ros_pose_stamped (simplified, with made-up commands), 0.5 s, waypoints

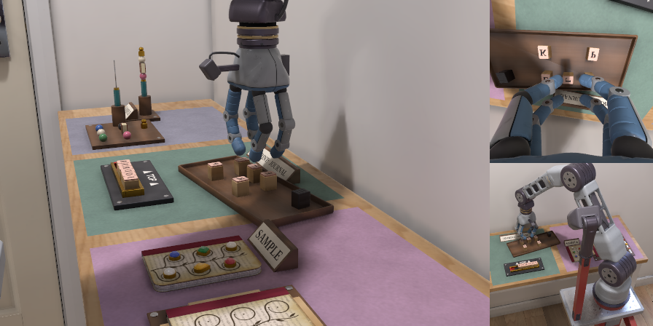R 767 299 55, -1 0 -100, -24 97 0, 24, tips 18 -20 147, 18 20 147, -18 21 147, -18 -21 147. Camera 488 -463 288, 31 90 -30, 95 -33 -1
pose: {position: {x: 0.7666, y: 0.2989, z: 0.0547}, orientation: {x: 0.119, y: -0.993, z: 0.000, w: 0.005}}
gripper: {position: 0.0237}
thumb: {thumb_x: 0.0185, thumb_y: -0.0199, thumb_z: 0.1469}
index: {index_x: 0.0184, index_y: 0.0197, index_z: 0.1467}
middle: {middle_x: -0.0184, middle_y: 0.0213, middle_z: 0.1467}
ring: {ring_x: -0.0184, ring_y: -0.0211, ring_z: 0.1467}

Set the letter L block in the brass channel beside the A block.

pose: {position: {x: 0.7747, y: 0.2945, z: 0.0496}, orientation: {x: 0.087, y: -0.996, z: 0.002, w: 0.004}}
gripper: {position: 0.0233}
thumb: {thumb_x: 0.0185, thumb_y: -0.0199, thumb_z: 0.1470}
index: {index_x: 0.0184, index_y: 0.0196, index_z: 0.1468}
middle: {middle_x: -0.0184, middle_y: 0.0207, middle_z: 0.1468}
ring: {ring_x: -0.0184, ring_y: -0.0205, ring_z: 0.1471}
